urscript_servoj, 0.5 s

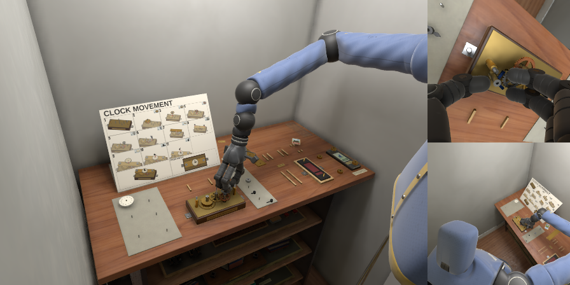R joints 79 46 -102 113 -59 -8 68, 650 -138 922, 1 29 -96, 9 95 29, 22, tips 0 -23 159, 15 21 161, -15 21 161. Torso joints 863. Base. Camera 293 613 1630, 42 -74 -53, -86 -52 4
servoj([1.3829, 0.8064, -1.7760, 1.9745, -1.0277, -0.1365, 1.1875])
rq_move(218)
set_thumb([0.000, -0.023, 0.159])
set_index([0.015, 0.021, 0.161])
set_middle([-0.015, 0.021, 0.161])
set_torso([0.863])
set_base([0.000, 0.000, 0.0000])

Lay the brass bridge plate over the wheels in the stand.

servoj([1.4418, 0.8719, -1.7917, 1.9733, -1.0869, -0.0960, 1.2108])
set_thumb([0.000, -0.024, 0.159])
set_index([0.015, 0.021, 0.160])
set_middle([-0.015, 0.022, 0.161])
set_base([0.000, 0.000, 0.0002])
